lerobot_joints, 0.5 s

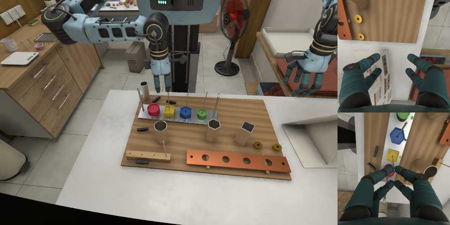R joints 71 27 -88 120 69 -91 78, 337 -22 175, 4 2 -100, 96 26 5, 0, tips 19 -8 131, 19 9 131, -19 8 131, -19 -6 132. L joints 90 111 -101 126 -97 81 -159, 294 451 195, 0 0 -100, -100 -10 0, 55, tips 18 36 130, 19 -36 131, -19 -36 131, -19 36 131. Torso joints 785. Base. Camera 816 97 608, -63 -14 -76, -16 99 -4
{"right_j1.pos": 71.2, "right_j2.pos": 26.6, "right_j3.pos": -88.3, "right_j4.pos": 120.2, "right_j5.pos": 69.5, "right_j6.pos": -91.4, "right_j7.pos": 77.6, "right_grip.pos": 0, "right_thumb_x.pos": 18.5, "right_thumb_y.pos": -7.6, "right_thumb_z.pos": 131.0, "right_index_x.pos": 18.6, "right_index_y.pos": 9.0, "right_index_z.pos": 131.5, "right_middle_x.pos": -18.6, "right_middle_y.pos": 8.0, "right_middle_z.pos": 131.2, "right_ring_x.pos": -18.6, "right_ring_y.pos": -5.6, "right_ring_z.pos": 131.5, "left_j1.pos": 89.8, "left_j2.pos": 111.5, "left_j3.pos": -101.2, "left_j4.pos": 126.2, "left_j5.pos": -96.8, "left_j6.pos": 80.8, "left_j7.pos": -159.1, "left_grip.pos": 50, "left_thumb_x.pos": 18.1, "left_thumb_y.pos": 35.9, "left_thumb_z.pos": 130.4, "left_index_x.pos": 18.6, "left_index_y.pos": -35.8, "left_index_z.pos": 130.7, "left_middle_x.pos": -18.6, "left_middle_y.pos": -35.9, "left_middle_z.pos": 130.7, "left_ring_x.pos": -18.6, "left_ring_y.pos": 35.5, "left_ring_z.pos": 130.9, "t1.pos": 785.0, "forward.pos": 0.0, "left.pos": 0.0, "turn_left.pos": 0.0}

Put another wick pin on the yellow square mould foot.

{"right_j1.pos": 70.0, "right_j2.pos": 26.7, "right_j3.pos": -89.5, "right_j4.pos": 119.5, "right_j5.pos": 67.7, "right_j6.pos": -90.2, "right_j7.pos": 77.2, "right_grip.pos": 0, "right_thumb_x.pos": 18.5, "right_thumb_y.pos": -6.0, "right_thumb_z.pos": 130.4, "right_index_x.pos": 18.6, "right_index_y.pos": 7.0, "right_index_z.pos": 130.0, "right_middle_x.pos": -18.6, "right_middle_y.pos": 5.6, "right_middle_z.pos": 130.4, "right_ring_x.pos": -18.6, "right_ring_y.pos": -3.2, "right_ring_z.pos": 130.6, "left_j1.pos": 89.8, "left_j2.pos": 111.5, "left_j3.pos": -101.2, "left_j4.pos": 126.1, "left_j5.pos": -96.8, "left_j6.pos": 80.8, "left_j7.pos": -159.1, "left_grip.pos": 50, "left_thumb_x.pos": 18.1, "left_thumb_y.pos": 36.0, "left_thumb_z.pos": 130.4, "left_index_x.pos": 18.6, "left_index_y.pos": -36.1, "left_index_z.pos": 130.7, "left_middle_x.pos": -18.6, "left_middle_y.pos": -36.4, "left_middle_z.pos": 130.7, "left_ring_x.pos": -18.6, "left_ring_y.pos": 35.8, "left_ring_z.pos": 130.9, "t1.pos": 785.0, "forward.pos": -0.1, "left.pos": 0.1, "turn_left.pos": 0.0}
